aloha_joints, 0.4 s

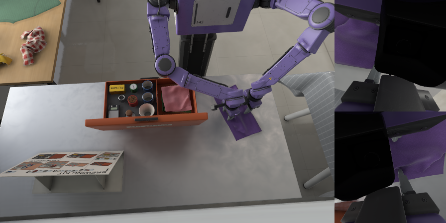R joints 64 4 93 71 -83 -94 -11, 473 82 15, -3 10 -99, 96 28 0, 44. L joints 116 24 26 109 -65 -36 -3, 443 177 17, 2 -6 -100, -96 -28 0, 44. Torso joints 835. Base. Camera 916 -259 1111, -40 2 -92, 7 100 -1
[2.026, 0.414, 0.447, 1.896, -1.126, -0.621, -0.050, 0.47, 1.120, 0.062, 1.623, 1.237, -1.452, -1.633, -0.190, 0.47, 0.835, 0.000, 0.000, 0.000]

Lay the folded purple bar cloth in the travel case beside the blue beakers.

[2.021, 0.406, 0.441, 1.898, -1.138, -0.609, -0.040, 0.33, 1.115, 0.063, 1.617, 1.241, -1.457, -1.626, -0.188, 0.34, 0.835, 0.000, 0.000, 0.000]
